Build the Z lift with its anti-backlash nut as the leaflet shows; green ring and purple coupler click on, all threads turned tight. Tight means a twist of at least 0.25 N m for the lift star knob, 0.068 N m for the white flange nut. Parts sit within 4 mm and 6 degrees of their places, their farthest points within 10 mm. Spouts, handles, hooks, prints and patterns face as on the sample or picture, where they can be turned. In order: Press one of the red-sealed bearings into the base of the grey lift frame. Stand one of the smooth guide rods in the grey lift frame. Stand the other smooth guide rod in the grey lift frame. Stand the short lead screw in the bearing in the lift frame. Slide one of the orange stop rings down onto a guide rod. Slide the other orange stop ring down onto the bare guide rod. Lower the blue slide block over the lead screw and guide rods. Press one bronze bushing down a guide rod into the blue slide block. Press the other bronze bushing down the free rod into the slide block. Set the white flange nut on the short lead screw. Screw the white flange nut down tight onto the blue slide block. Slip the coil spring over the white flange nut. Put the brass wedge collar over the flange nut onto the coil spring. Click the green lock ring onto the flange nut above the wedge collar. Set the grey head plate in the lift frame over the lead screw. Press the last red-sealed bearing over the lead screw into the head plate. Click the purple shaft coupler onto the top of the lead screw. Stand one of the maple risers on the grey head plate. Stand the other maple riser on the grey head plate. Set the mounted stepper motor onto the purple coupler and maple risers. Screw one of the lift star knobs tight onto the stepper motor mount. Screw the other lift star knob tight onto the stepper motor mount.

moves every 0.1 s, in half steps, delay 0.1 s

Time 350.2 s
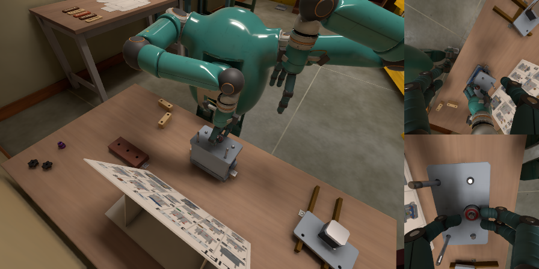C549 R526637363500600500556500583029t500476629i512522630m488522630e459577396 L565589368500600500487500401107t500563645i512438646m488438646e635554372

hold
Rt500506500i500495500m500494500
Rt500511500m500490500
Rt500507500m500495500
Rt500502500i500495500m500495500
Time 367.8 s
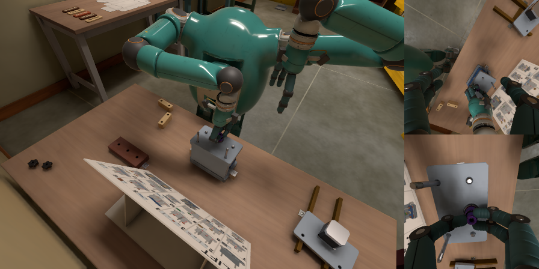C549 R527636364502600501557498582006t500485627i512510629m488508629e458579396 L565589369500600500487500401107t500563645i512438646m488438646e635554372

R494534502t500504500i500496500
R492536503
R492536503
hold
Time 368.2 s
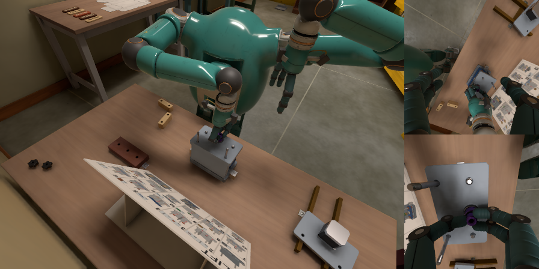C549 R527637364503600501557498582007t500485626i512510628m488508628e458579396 L565589369500600500487500401107t500563645i512438646m488438646e635554372

R494536502
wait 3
R501500497
Rt500503501i500497501m500498501
R502504499t500501499i500499499m500499499
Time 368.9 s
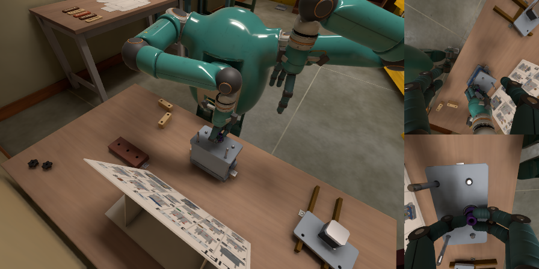C549 R527636364502600502557497582007t500485628i512510630m488508629e458579396 L565589368500600500487500401107t500563645i512438646m488438646e635555372

Rt500499498i500500498m500500498
Rt500497499i500502499m500502499
Rt500496500i500503499m500503499
Rt500495501i500505500m500504500
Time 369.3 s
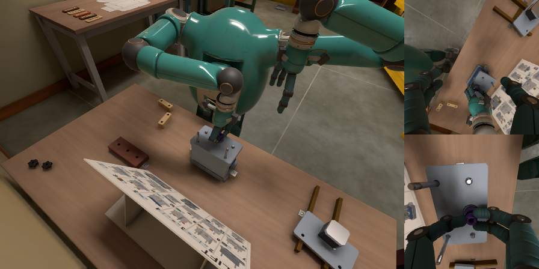C549 R527637364502600501557498582009t500484626i512511628m488509628e458579396 L565588368500600500487500401107t500563645i512438646m488438646e635554372

Rt500493503i500508501m500509501
Rt500493504i500507502m500509502
Rt500498502i500505502m500508503
Rt500501500m500505502
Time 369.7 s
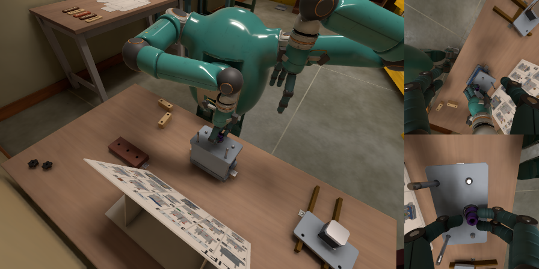C549 R527637364502600501557498582025t500476629i512518629m488518629e458579396 L565588368500600500487500401107t500563645i512438646m488438646e635554372

Rt500502500i500502501
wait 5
R500502500
hold
hold
R500480500
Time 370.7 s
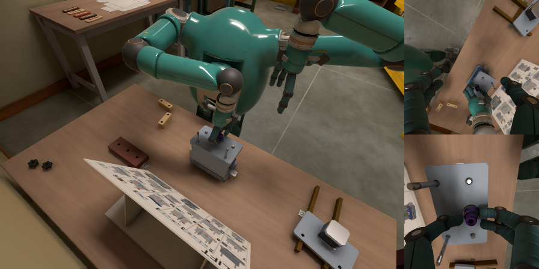C549 R527637364502600501557498582026t500478630i512521630m488521630e458579396 L565588368500600500487500401107t500563645i512438646m488438646e635554372

R496458501500496500500
R472454510500476500500
R443468519500456500500
R422488524500444500500
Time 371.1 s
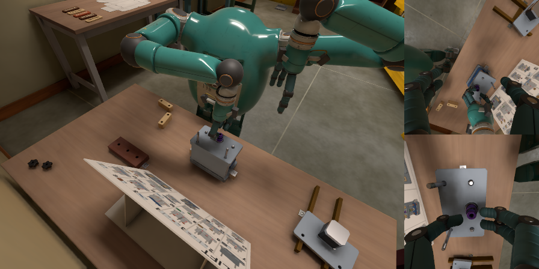C549 R523629365502600501546498589026t500478630i512521630m488521630e452575398 L565588368500600500487500401107t500563645i512438646m488438646e635554372

R412504526500440500500
R410514527500442500500
R412514528500442500500
R412518528500442500500
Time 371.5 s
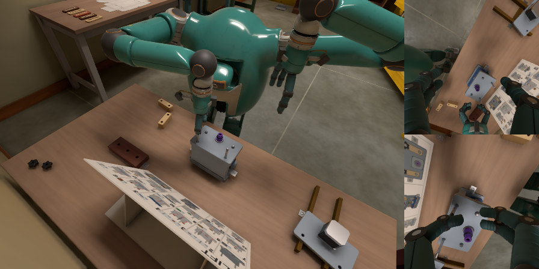C549 R504630371501600501504499600026t500478629i512521630m488521630e435578407 L565589368500600500487500401107t500563645i512438646m488438646e635554372

R417514524500446500500
R433512520500456500500
R452508515500468500500
R475504507500482500500
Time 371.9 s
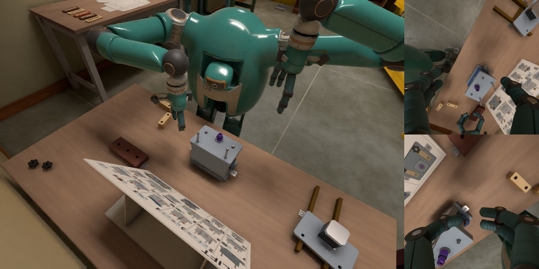C549 R487632376502600501468500595026t500478630i512521630m488521630e423580417 L565589368500600500487500401107t500563645i512438646m488438646e635554372

hold
R500500500
hold
hold
hold
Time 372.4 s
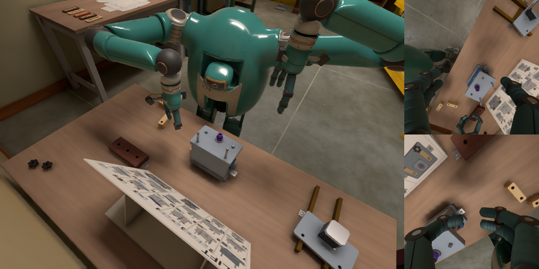C549 R485633377501600501463500593026t500478630i512521630m488521630e422580418 L565589368500600500487500401107t500563645i512438646m488438646e635554372

Rt500498502i500502502m500502502
Rt500488511i500513511m500513511
Rt500471517i500532517m500532517
Rt500455513i500541514m500540514
Rt500462506i500535506m500535506
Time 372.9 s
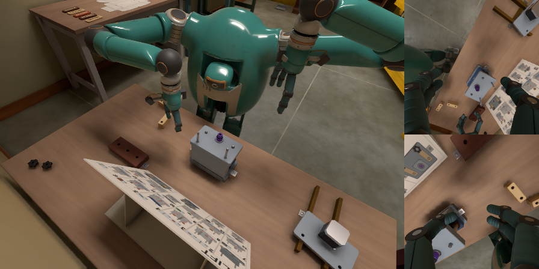C549 R485633377501600501463500593083t500450647i512550647m488550647e422580418 L565589368500600500487500401107t500563645i512438646m488438646e635554372

Rt500476499i500520500m500520500
Rt500489498i500512498m500512498
hold
Rm500504499
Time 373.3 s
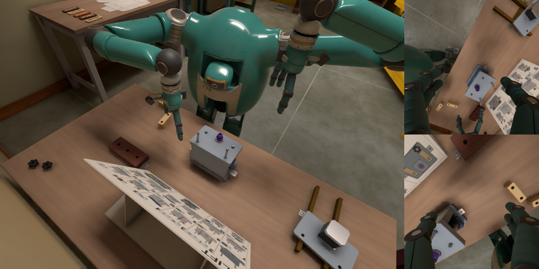C549 R485633377501600501463500593126t500425646i512572647m488572647e422580418 L565589368500600500487500401107t500563645i512438646m488438646e635554372

B499502498
Ri500501500 B495507491
B490514482
B486522473
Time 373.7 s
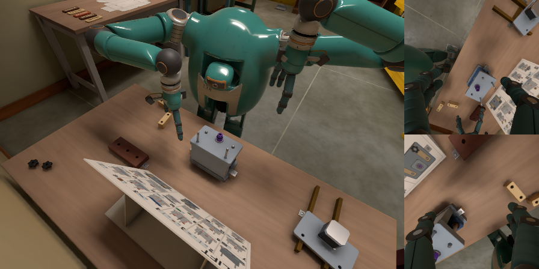C549 R485633378502600501465500594126t500424646i512574647m488574647e423580419 L565589368501600500485500401107t500563645i512438646m488438646e635554371

B483528467
B480531462
B480532460
B480532461
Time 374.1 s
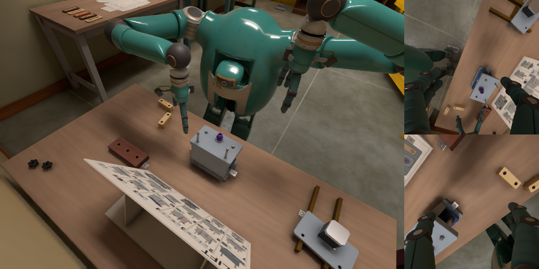C549 R492633387502600501475500597126t500424645i512574647m488574647e433580434 L570589369500600500475500403107t500563645i512438646m488438646e639554365

B482529464
B484525469
B488518477
B493511486
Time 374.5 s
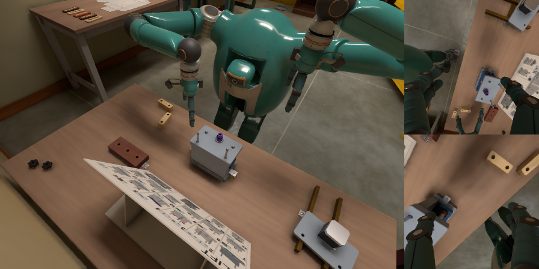C549 R500632396501600500486500599126t500424646i512574647m488574647e447580450 L576589369500600500464500407107t500563645i512438646m488438646e644554356

hold
hold
hold
hold
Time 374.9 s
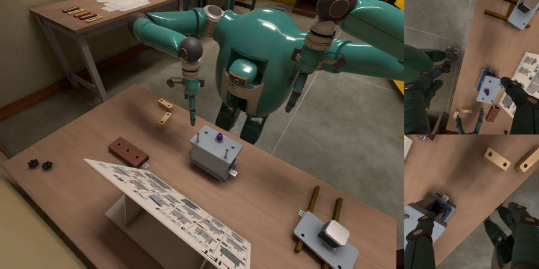C549 R499633396502600500486500599126t500424646i512574647m488574647e448580451 L575589369500600500463500407107t500563645i512438646m488438646e644554355

hold
hold
hold
R497500502500498500500t500501500i500499500m500499500
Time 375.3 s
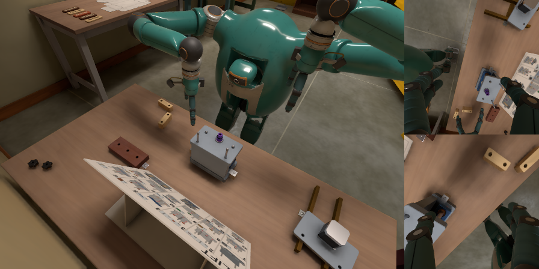C549 R499633396502600500486500599126t500424646i512574647m488574647e448580451 L575589369500600500463500407107t500563645i512438646m488438646e644554356

R477504513500484500500t500510500i500491500m500491500
R456508528500468500500t500512500i500488500m500488500
R433514540500454500500t500511500i500489500m500489500
R419522548498442501500t500508499i500490499m500489499
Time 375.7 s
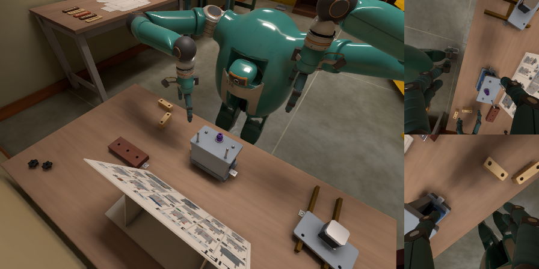C549 R490634402501600501465500594109t500436646i512562647m488562647e444581461 L575589369500600500463500407107t500563645i512438646m488438646e644554356

R417536549498438501500t500507500i500490500m500489500
R422550548500436500500t500506500i500489500m500489500
R433564540500434500500t500506500i500488500m500488500
R450574529500438500500t500507500i500489500m500488500
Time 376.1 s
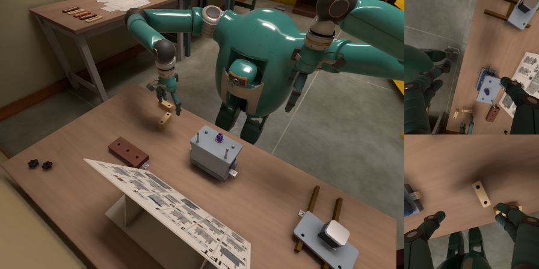C549 R473645412501600500426501567088t500444646i512549647m488549647e438585479 L575589369500600500463500407107t500563645i512438646m488438646e644554356

R468572517501448502500t500508500i500489500m500488500
R486558507499462503500t500508500i500488500m500488500e500516510
R497532502498480501500t500509500i500488500m500488500
Rt500509500i500488500m500494500
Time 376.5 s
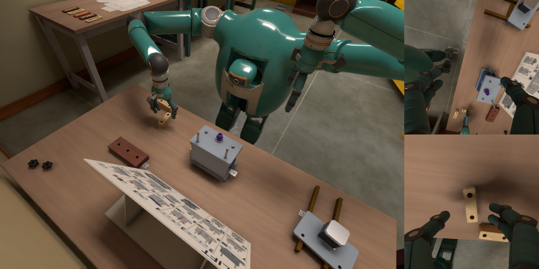C549 R469657415500600500410500543064t500453646i512536647m488534647e438589482 L575588369500600500463500407107t500563645i512438646m488438646e644554356

Rt500509500i500495500m500495500
R499498498500500500500t500511500i500496500m500496500
Rt500512500
Rt500502499i500496499m500497499
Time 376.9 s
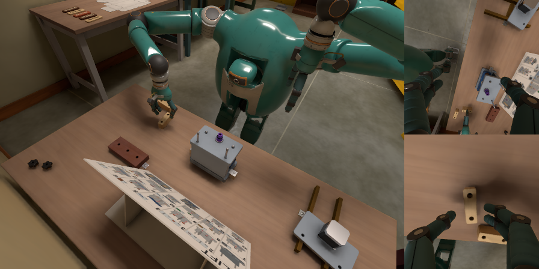C549 R469657415500600500409500542046t500466646i512529647m488529647e438589482 L575589369500600500463500407107t500563645i512438646m488438646e644554356

Rt500504499i500494499m500494499
Ri500499500m500499500
Rt500507500i500498500m500498500
Rt500502500i500502500m500502500
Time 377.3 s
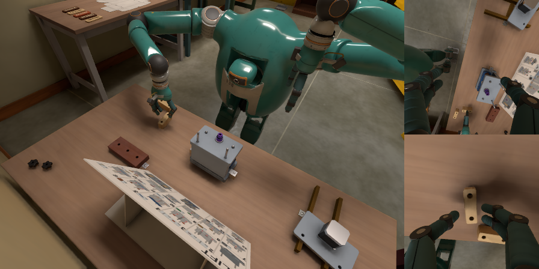C549 R469657415500600500409500542039t500469645i512526646m488526646e438589482 L575589369500600500463500407107t500563645i512438646m488438646e644554356

Ri500502500m500502500
hold
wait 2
R500522500500498500500
R499544498500496500500
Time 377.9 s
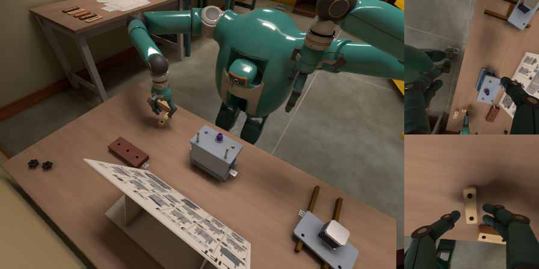C549 R469658414500600500409500542040t500471645i512528646m488528646e438589482 L575589369500600500463500407107t500563645i512438646m488438646e644554356

R499544498
R499534498
R500520500
hold
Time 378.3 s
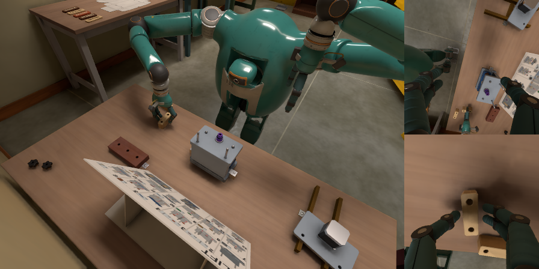C549 R469667414500600500409500541040t500471645i512528646m488528646e438594481 L575589369500600500463500407107t500563645i512438646m488438646e644554356

hold
Rt500503500i500496500m500496500
Rt500504500i500495500
R501500502t500504500m500496500
Rt500504500i500495500m500496500
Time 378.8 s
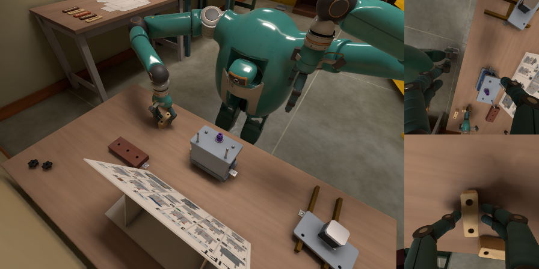C549 R469667414500600500409500541033t500474645i512524646m488524646e438594482 L575589369500600500463500407107t500563645i512438646m488438646e644554356

Rt500504500i500495500m500496500
Rt500504500i500495500m500496500
Rt500504500i500495500m500496500
Rt500499500i500500501m500496500
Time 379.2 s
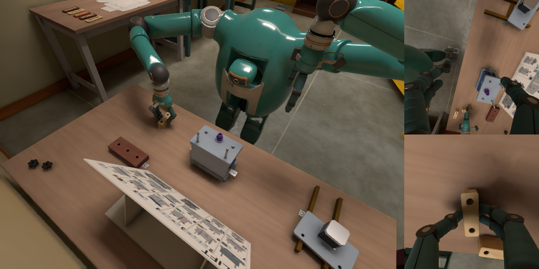C549 R469667415500600500409500541025t500478645i512519647m488520646e438594482 L575589369500600500463500407107t500563645i512438646m488438646e644554356

Rt500499500i500501500m500496500
Rt500504499i500497499m500499500
Rt500511497i500492497m500496498
Rt500516495i500488496m500491497
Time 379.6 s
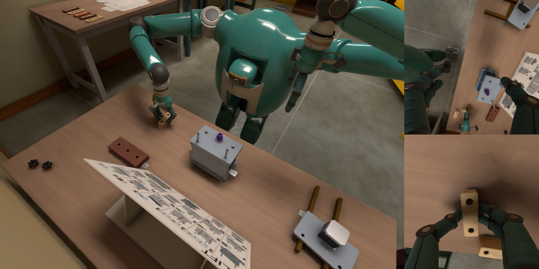C549 R469667415500600500409500541024t500478645i512519647m488519647e438594482 L575589369500600500463500407107t500563645i512438646m488438646e644554356

Rt500515494i500488496m500490496
Ri500487496m500489496
Rt500514495
hold
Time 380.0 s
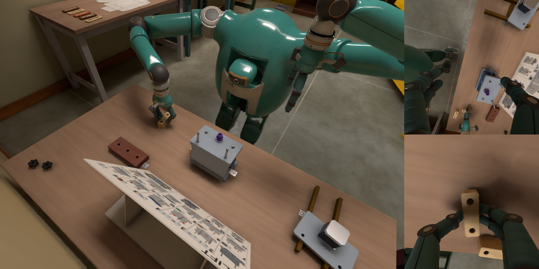C549 R469667415500600500409500541021t500480645i512518647m488518646e438594482 L575589369500600500463500407107t500563645i512438646m488438646e644554356

hold
R500486500
R502470499
R509454489500502500500
R522446475500504500500
